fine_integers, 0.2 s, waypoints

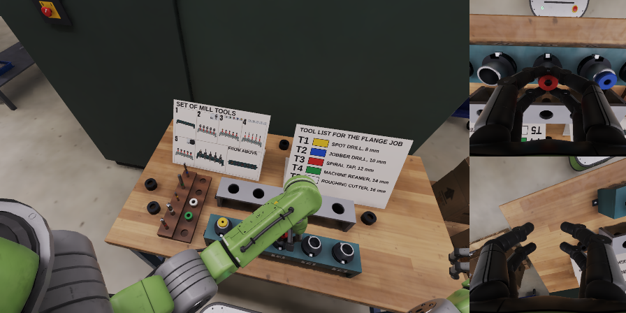R 354 -544 239, 0 1 -100, 28 96 0, 40, tips 19 -28 147, 18 28 147, -18 28 146, -18 -28 146. L 389 -82 160, 0 0 -100, 0 100 0, 4, tips 19 10 145, 18 -9 146, -18 -9 146, -18 10 145. Base. Camera 107 13 883, 60 13 -79, 21 -98 0
35379,-54386,23923,-4519,-31064,-78,3993,1889,-2816,14665,1842,2777,14673,-1842,2820,14627,-1842,-2817,14635,38923,-8222,16005,0,-31382,-43,390,1875,1048,14549,1842,-942,14553,-1842,-920,14565,-1842,1025,14539,0,0,0

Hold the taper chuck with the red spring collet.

35354,-54389,23924,-4521,-31068,-78,4001,1855,-2874,14613,1842,2768,14678,-1842,2850,14624,-1842,-2821,14632,38900,-8246,15747,3,-31413,-3,301,1875,1148,14549,1842,-1042,14553,-1842,-1020,14565,-1842,1125,14539,1,5,-2
